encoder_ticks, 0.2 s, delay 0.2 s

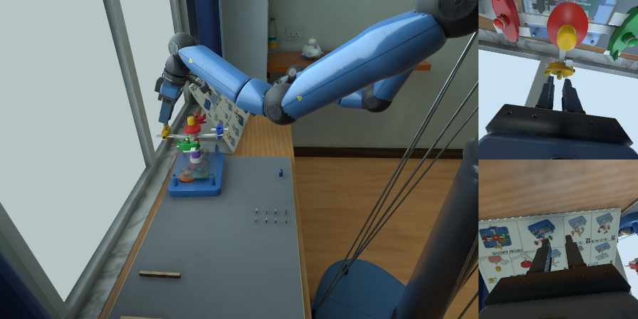R joints 13 11 89 32 -63 -44, 647 -237 967, 67 33 -66, -44 90 0, 30. L joints -6 45 70 -10 -95 26, 744 186 1106, 36 14 -92, -38 92 -1, 20. Torso joints 778. Base. Camera 132 819 1502, 41 -73 -55, -88 -47 -4
2195,2178,3061,2416,1332,1543,30,1979,2559,2845,1930,973,2342,20,778,0,0,2048

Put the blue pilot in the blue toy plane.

2195,2178,3060,2415,1332,1543,30,1916,2450,3104,1888,845,2355,24,778,0,0,2048
